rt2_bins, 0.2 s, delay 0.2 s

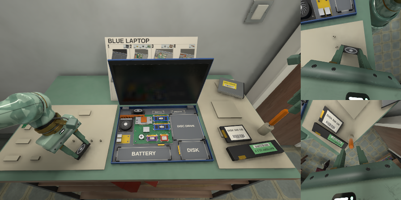R 423 -473 181, 0 -1 -100, 84 -55 0, 34. L 348 249 46, -13 -31 -94, -92 39 0, 43. Base. Head -1 47. Camera 151 -1 509, 68 -1 -73, -1 -100 0

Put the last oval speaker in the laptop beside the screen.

0 128 128 128 128 128 128 176 145 94 134 138 129 170 179 128 128 128 128 128
